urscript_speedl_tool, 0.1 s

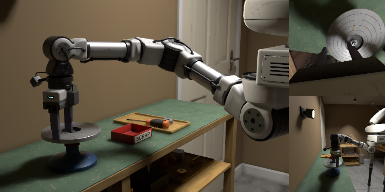R -224 289 915, 0 100 0, 23 0 97, 64. Base. Camera 405, 0 21 98, 100 1 0

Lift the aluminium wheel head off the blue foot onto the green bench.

speedl(in_tool([-0.001, 0.003, 0.031, 0.00, 0.00, 0.00]), a=5)
rq_move(107)
set_base([0.000, 0.000, 0.00])
